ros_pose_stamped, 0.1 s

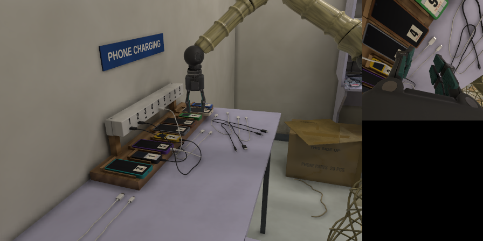R 754 -422 939, 0 1 -100, -99 15 0, 48. Base. Camera 901 799 1356, -6 -93 -36, -100 8 -5
pose: {position: {x: 0.7539, y: -0.4218, z: 0.9385}, orientation: {x: -0.653, y: 0.757, z: 0.003, w: 0.004}}
gripper: {position: 0.0481}
base: {forward: 0.0000, left: 0.0000, turn_left: 0.000}

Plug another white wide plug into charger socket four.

pose: {position: {x: 0.7357, y: -0.4320, z: 0.9041}, orientation: {x: -0.541, y: 0.841, z: 0.004, w: 0.001}}
